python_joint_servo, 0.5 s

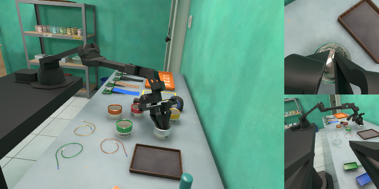R joints -2 -15 143 81 74 49, 307 -283 221, 14 95 -29, 99 -12 9, 66. L joints 23 69 22 18 63 143, 673 145 36, 30 -43 -85, -83 -56 -1, 9. Camera 624 -410 407, -6 91 -40, 99 10 7
right.servo_j([-0.026, -0.257, 2.491, 1.408, 1.294, 0.855])
right.gripper.move(0.066)
left.servo_j([0.407, 1.201, 0.381, 0.314, 1.100, 2.493])
left.gripper.move(0.009)

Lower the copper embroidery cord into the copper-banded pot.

left.servo_j([0.415, 1.045, 0.589, 0.360, 1.064, 2.408])
left.gripper.move(0.022)
